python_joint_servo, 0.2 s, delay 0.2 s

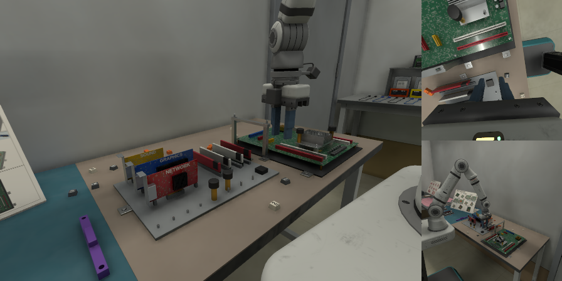R joints 23 26 127 0 27 72, 438 -162 106, 0 0 -100, -100 8 0, 32. Torso joints 514. Base. Camera 83 274 268, 81 -50 -32, -54 -84 -3
arm.servo_j([0.404, 0.452, 2.215, -0.007, 0.477, 1.250])
arm.gripper.move(0.032)
torso.move(0.514)
base.move(0.000, 0.000, 0.000)

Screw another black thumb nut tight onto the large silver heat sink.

arm.servo_j([0.137, 0.406, 2.311, -0.001, 0.423, 0.731])
